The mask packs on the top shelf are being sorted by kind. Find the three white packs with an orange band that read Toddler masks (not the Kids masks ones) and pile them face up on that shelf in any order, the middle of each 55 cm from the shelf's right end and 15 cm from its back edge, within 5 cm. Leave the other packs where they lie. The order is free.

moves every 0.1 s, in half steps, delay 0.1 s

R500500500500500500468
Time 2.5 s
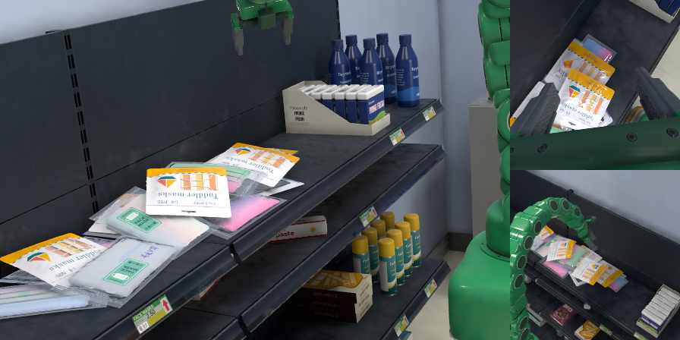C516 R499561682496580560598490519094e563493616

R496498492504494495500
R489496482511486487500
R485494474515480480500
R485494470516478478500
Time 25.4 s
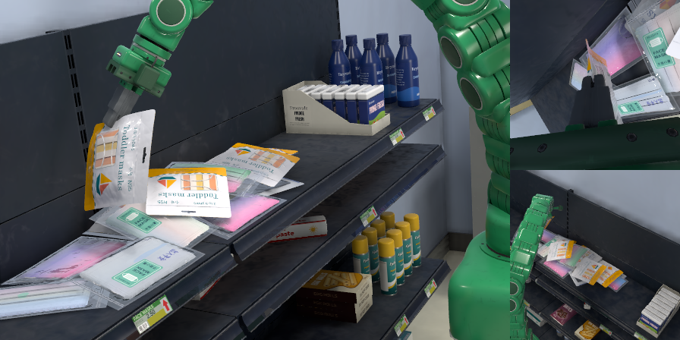C516 R428577595444581485569557545002e532508613

hold
hold
hold
hold
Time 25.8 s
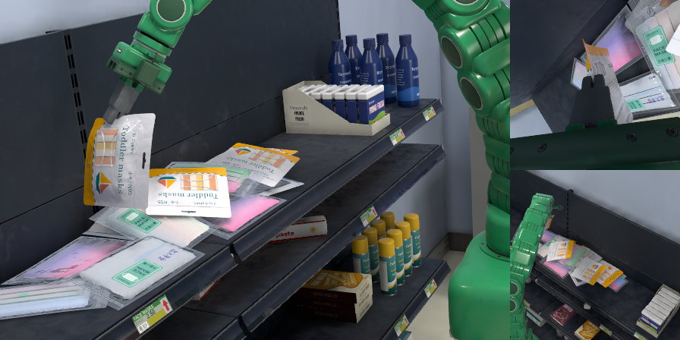C516 R428577595444581484569557544002e532508613

hold
hold
hold
hold
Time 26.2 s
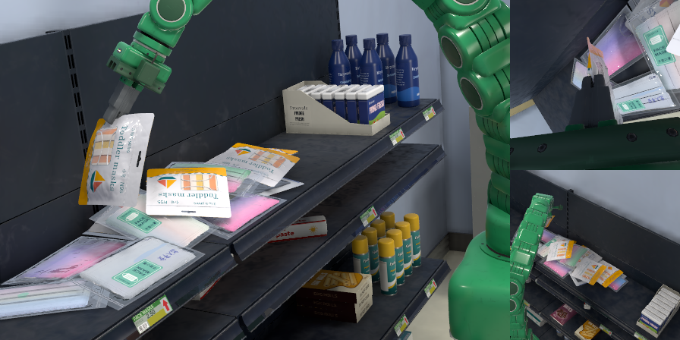C516 R428577595444581484569557544002e532508613

hold
hold
hold
hold
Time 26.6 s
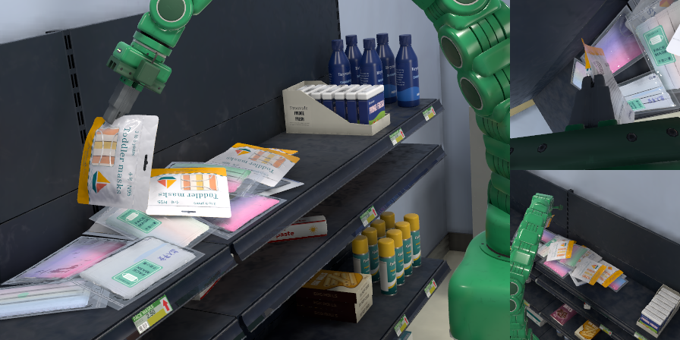C516 R428577595444581484569557544002e532508613

hold
hold
hold
hold
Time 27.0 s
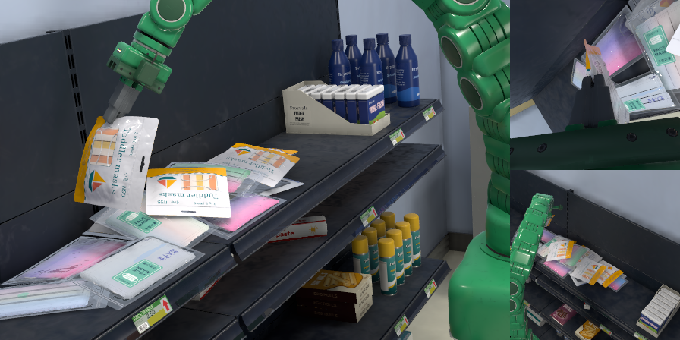C516 R428577595444581484569557544002e532508613

hold
hold
hold
hold
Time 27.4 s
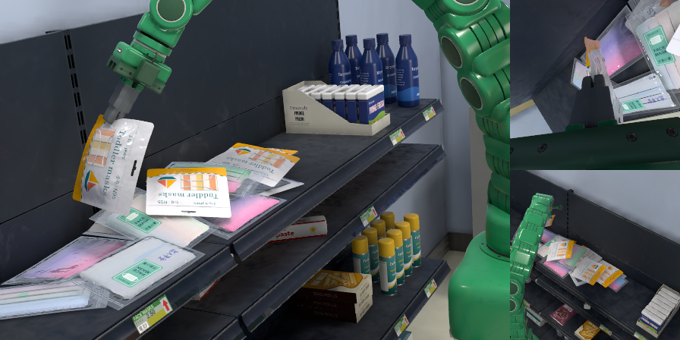C516 R428577595444581484569557544002e532508613

hold
hold
hold
hold
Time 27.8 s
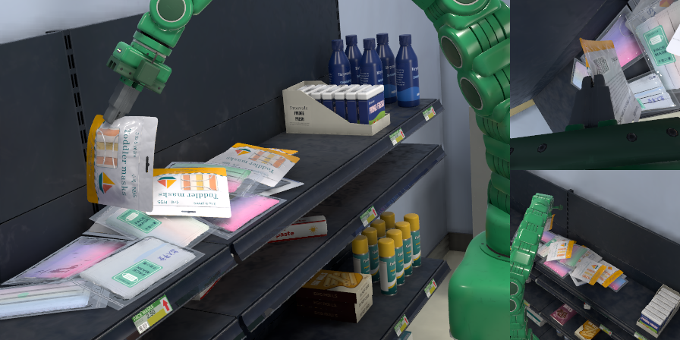C516 R428577595444581484569557544002e532508613

hold
hold
hold
hold
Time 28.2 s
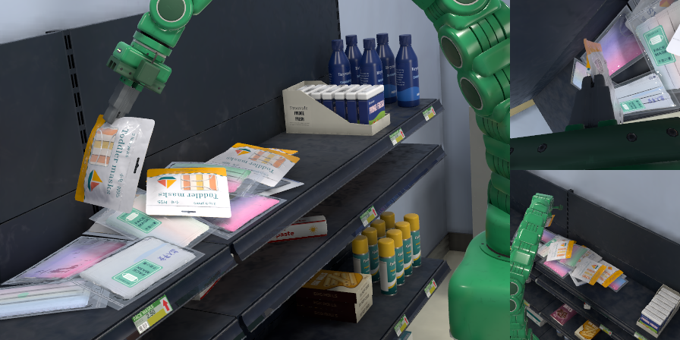C516 R428577595444581484569557544002e532508613

hold
hold
hold
hold
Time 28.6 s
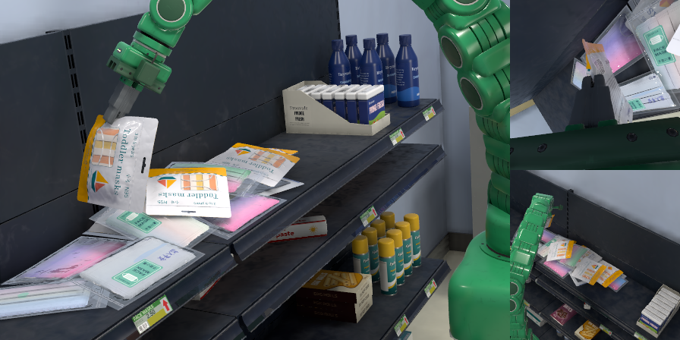C516 R428577595444581484569557544002e532508613

hold
hold
hold
hold
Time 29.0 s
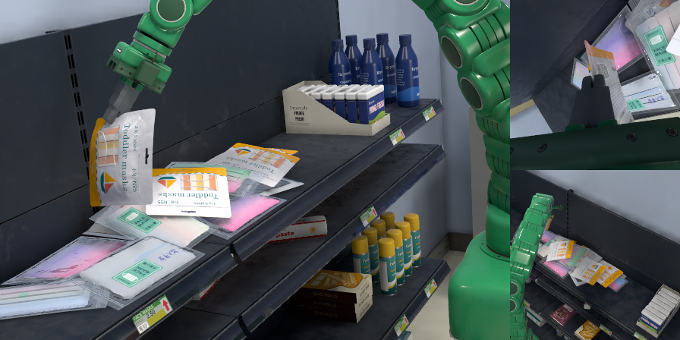C516 R428577595444581484569557544002e532508613

hold
hold
hold
hold
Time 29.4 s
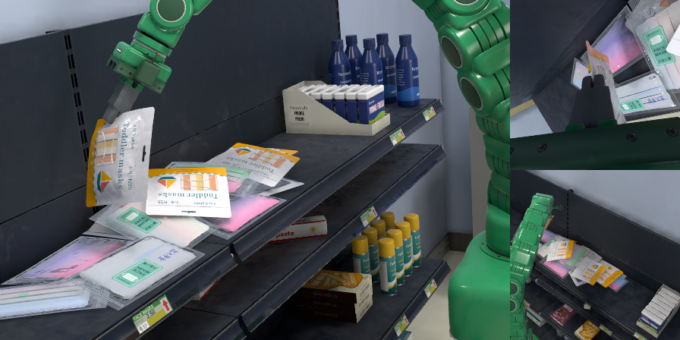C516 R428577595444581484569557544002e532508613

hold
hold
hold
hold
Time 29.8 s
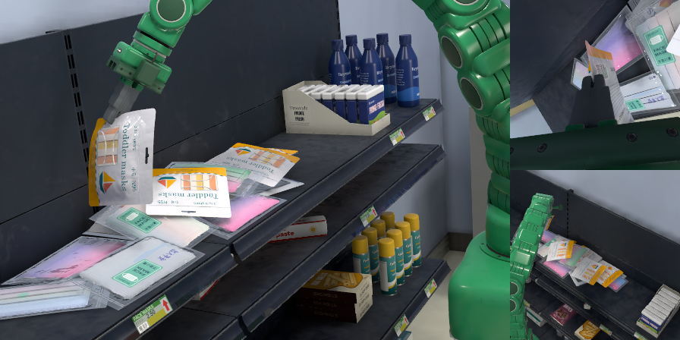C516 R428577595444581484569557544002e532508613

hold
hold
hold
hold
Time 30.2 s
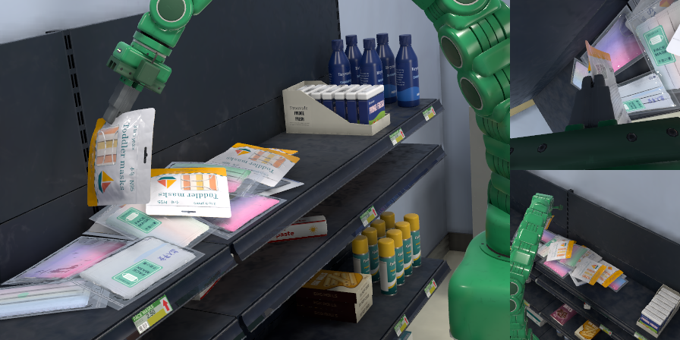C516 R428577595444581484569557544002e532508613

hold
hold
hold
hold
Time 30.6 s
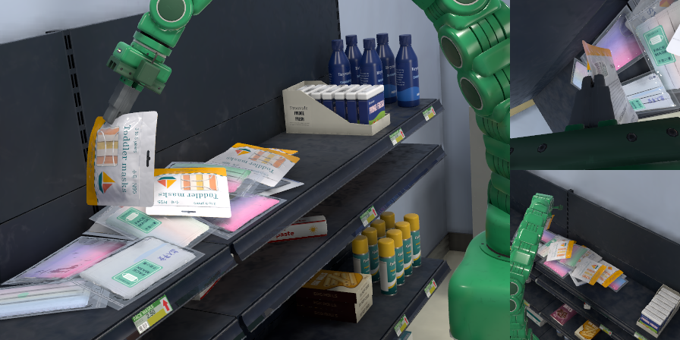C516 R428577595444581484569557544002e532508613

hold
hold
hold
R515496526500508500500
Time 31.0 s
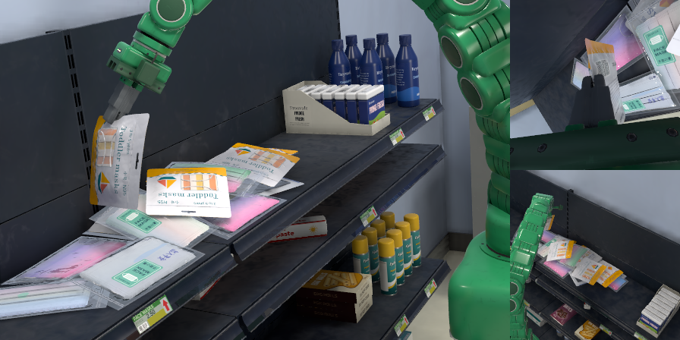C516 R428577595444581484569557544002e532508613

R530494554497514501500
R544492576497518501500
R550494591498524499500
R552490597497526501500
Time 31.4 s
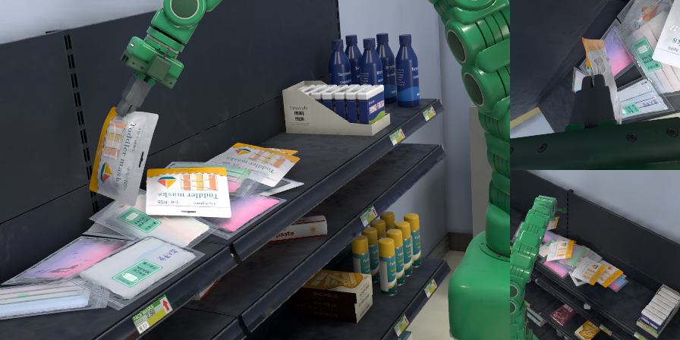C516 R434576605441580489572558537002e539506618

R554488598497526501500
R554488598500524500500
R556492599500524500500
R556492599498526499500
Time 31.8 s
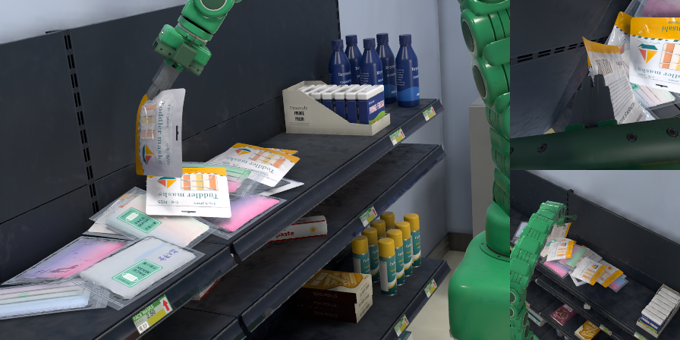C516 R445573627439579499577560522002e552502626

R555492601497526501500
R553494600497526501500
R554496598498526499500
R556498599500526500500
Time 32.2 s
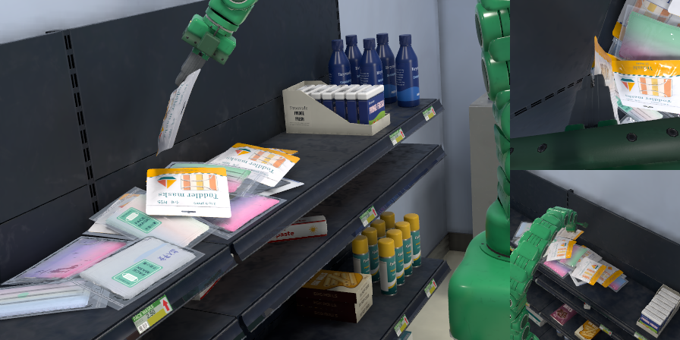C516 R457572649438578509578562505002e563500633

R556500599499526502500
R555500601497526501500
R553500600497526501500
R553502600499526502500
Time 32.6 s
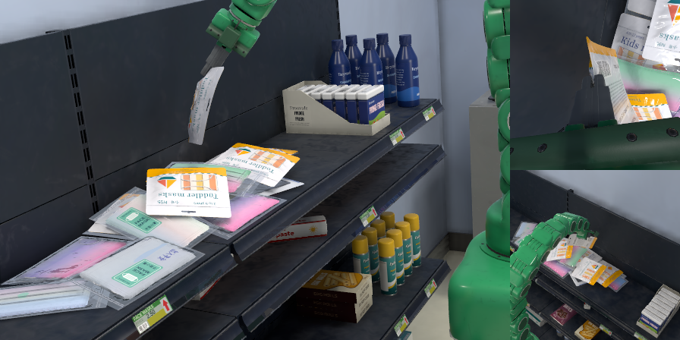C516 R469572671440578519577563489002e572499639

R553504600499526502500
R555506601499528502500
R555508601499528502500
R554510598499526502500
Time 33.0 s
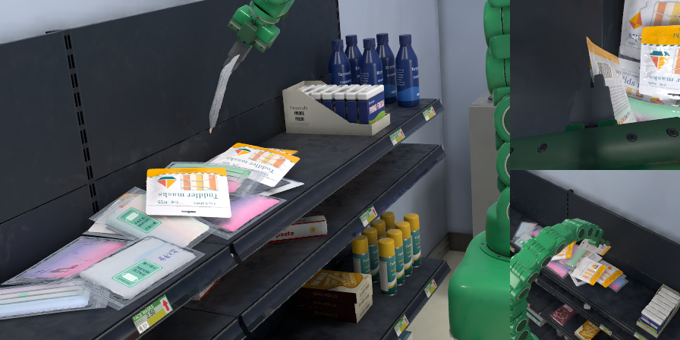C516 R480573693443577530572564473002e577500645

R556512599497526501500
R555512601497526501500
R555512601499526502500
R554512598500526500500
